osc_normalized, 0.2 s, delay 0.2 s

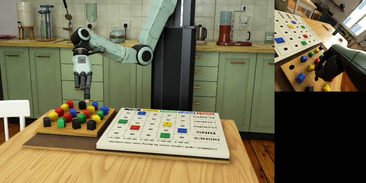R 561 -278 122, 2 0 -100, 91 41 2, 8, tips 20 38 148, 21 77 150, 8 53 78, -14 50 70. Camera 1775 248 463, -94 -23 -25, -24 97 1

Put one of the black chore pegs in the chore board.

[-0.061, 0.249, 0.003, -0.002, -0.001, -0.130, 1.00, 0.000, 0.000, 0.000, 0.000, 0.000, 0.000, 0.000, 0.000, 0.000, 0.000, 0.000, 0.000]
